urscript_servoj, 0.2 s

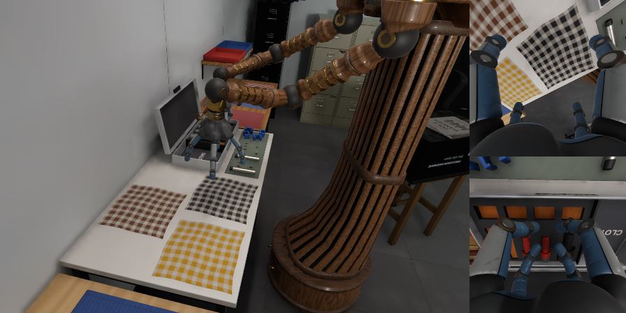R joints 52 60 -100 94 59 -83 12, 663 -244 934, 0 1 -100, 82 58 1, 52, tips 0 -37 179, 36 0 179, 0 35 179, -35 0 179. L joints -50 48 79 104 -49 -107 46, 644 263 1030, 0 0 -100, 0 -100 0, 195, tips 0 110 179, 110 0 179, 0 -110 179, -110 0 179. Torso joints 535. Base. Camera 577 1213 1640, -1 -85 -53, -100 -3 6
servoj([0.9000, 1.0549, -1.7391, 1.6444, 1.0376, -1.4539, 0.2053]) # right
rq_move(187) # right
set_thumb([0.000, -0.037, 0.179]) # right
set_index([0.036, 0.000, 0.179]) # right
set_middle([0.000, 0.035, 0.179]) # right
set_ring([-0.035, 0.000, 0.179]) # right
servoj([-0.8751, 0.8313, 1.3857, 1.8217, -0.8631, -1.8726, 0.8104]) # left
rq_move(0) # left
set_thumb([0.000, 0.110, 0.179]) # left
set_index([0.110, 0.000, 0.179]) # left
set_middle([0.000, -0.110, 0.179]) # left
set_ring([-0.110, 0.000, 0.179]) # left
set_torso([0.535])
set_base([0.000, 0.000, 0.0000])

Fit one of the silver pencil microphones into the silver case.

servoj([0.8990, 1.0444, -1.7736, 1.7237, 1.0208, -1.4699, 0.2918]) # right
rq_move(185) # right
set_index([0.037, 0.000, 0.179]) # right
set_middle([0.000, 0.037, 0.179]) # right
set_ring([-0.036, 0.000, 0.178]) # right
servoj([-0.8752, 0.8319, 1.3847, 1.8226, -0.8640, -1.8734, 0.8101]) # left
set_base([0.000, 0.000, 0.0002])
